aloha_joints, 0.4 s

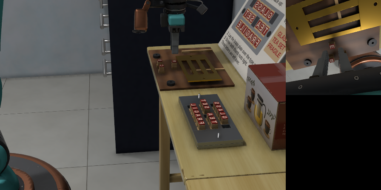R joints -31 6 106 0 68 -156, 608 328 81, 0 -1 -100, 12 -99 1, 24. Camera 613 -1014 606, -7 88 -46, 100 7 -2
[-0.542, 0.113, 1.851, -0.005, 1.179, -2.723, 0.22]

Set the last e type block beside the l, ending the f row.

[-0.548, 0.122, 1.866, -0.002, 1.151, -2.743, 0.22]
